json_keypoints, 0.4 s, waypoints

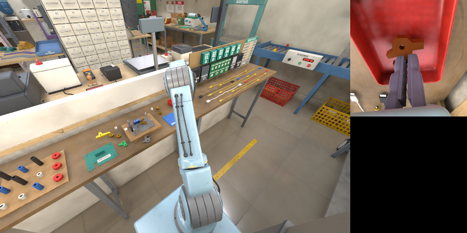R 590 -329 37, 0 -1 -100, 94 33 0, 3. Base. Camera 7 136 541, 60 -44 -67, -59 -81 0
{"arm": {"points": [590.3, -328.6, 156.6, 579.1, -333.0, 36.6, 600.9, -325.4, 36.5]}, "base": [0.0, 0.0, 0.000]}

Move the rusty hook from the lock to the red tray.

{"arm": {"points": [591.6, -331.5, 144.3, 581.8, -335.6, 24.4, 600.9, -329.0, 24.3]}, "base": [0.0, 0.2, 0.001]}
